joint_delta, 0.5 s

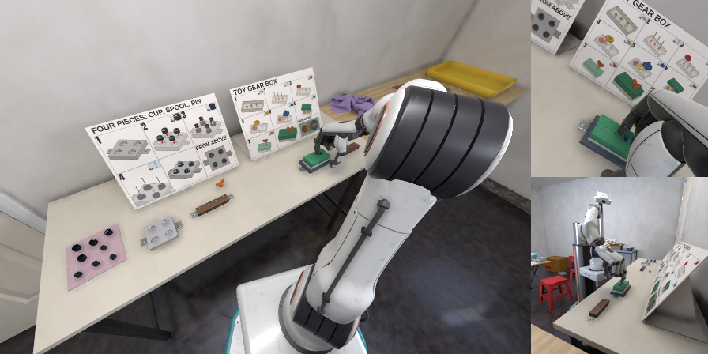R joints 43 11 108 27 63 -100, 531 -249 66, -2 8 -100, 95 30 0, 43, tips 21 22 177, 21 111 178, 9 62 105, -14 57 94, -30 55 84. Torso joints 358. Base. Head -15 49. Camera 16 136 622, 64 -17 -75, -25 -97 0

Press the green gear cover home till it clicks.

R503512513515483483501t500500500i500501500m500500500r500500500l500500500 B500500500
